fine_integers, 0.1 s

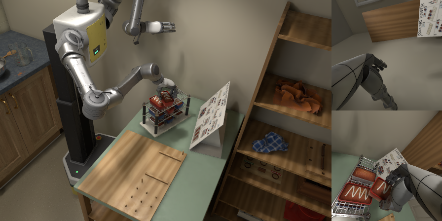R 574 -113 288, 0 0 -100, 76 65 0, 49, tips 13 18 134, 25 83 135, 6 83 135, -12 84 131. L 457 231 515, 31 88 -37, -92 18 -35, 104, tips 9 10 133, 25 -112 135, 6 -113 135, -11 -113 131. Camera 836 -1297 1245, -16 74 -66, 96 27 7
57428,-11300,28835,-13207,-28456,28,4910,1317,1764,13401,2456,8275,13520,649,8312,13547,-1150,8395,13136,45658,23075,51511,-14409,13696,5507,10370,877,988,13310,2489,-11247,13484,646,-11254,13532,-1138,-11329,13127

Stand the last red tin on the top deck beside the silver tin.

58181,-6265,30541,-11992,-29078,7,3405,1322,3279,13174,2390,7452,13412,643,7908,13496,-1146,8240,13139,45636,23068,51513,-14408,13697,5506,10370,877,988,13310,2493,-11248,13484,646,-11252,13532,-1140,-11328,13127
